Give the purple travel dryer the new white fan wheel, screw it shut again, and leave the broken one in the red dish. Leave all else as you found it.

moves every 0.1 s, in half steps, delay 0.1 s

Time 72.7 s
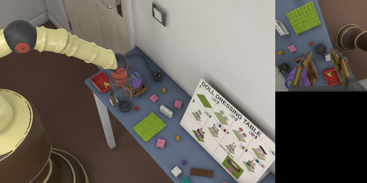C557 R467876482499600500410499457072e394736461

hold
hold
hold
R498512499
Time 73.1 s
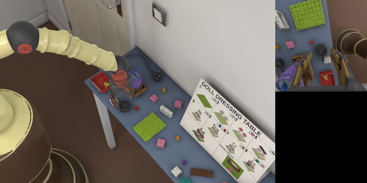C557 R466877483500600500413500451072e394736461

R500526500
R498534499
R497530501
R496528500
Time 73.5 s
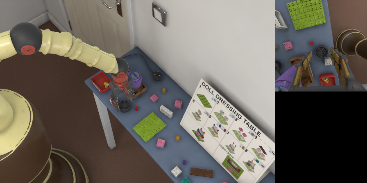C557 R467883483499600500413499451072e397740462

R496522498
R496512498
hold
hold
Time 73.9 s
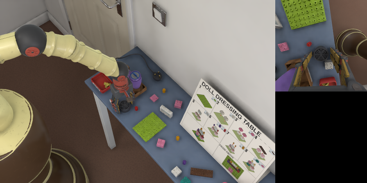C557 R467888483500600500413500451072e398742463

R498496499500500500460
R498496499500500500460
R498496499500500500460
hold
R496496500500500500460
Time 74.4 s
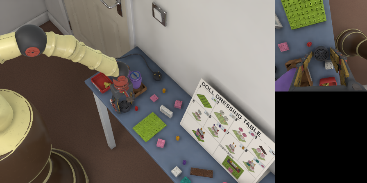C557 R467888483500600500413500451066e398742463

R497496501501500498460
R498498499501500498490
R498498499500500500490
R498498499500500500490
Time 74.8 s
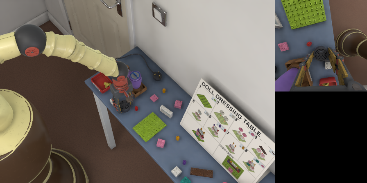C557 R467888483500600500413500451056e398742463

hold
hold
hold
hold
hold
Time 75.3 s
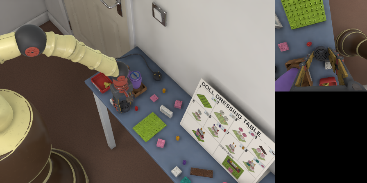C557 R467888483500600500413500452056e398742463

R498470499
R498440499498498499500
R498404499497492503500
R496384498495486507500
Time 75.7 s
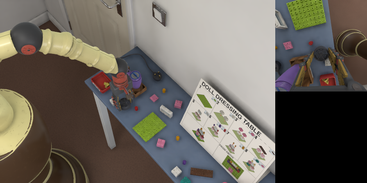C557 R467880483500600500413500450056e396738462

R503370503494482508500
R506378516492480510500
R529412551492480510500
R549452585494480510500
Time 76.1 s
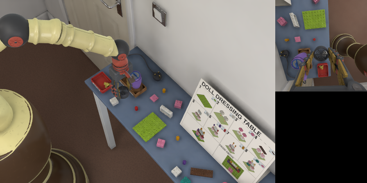C557 R469853487495600494422493438056e390727463

R561484603494482508500
R558498600495486507500
R538508574498490504500
R520514545
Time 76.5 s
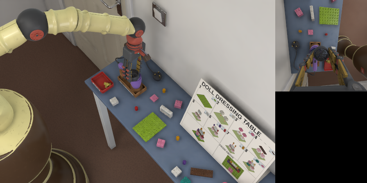C557 R481853507489599489430484431056e403736475

R506514518
R501510503503498499500
R496508498502488501500
R494504498502478501500
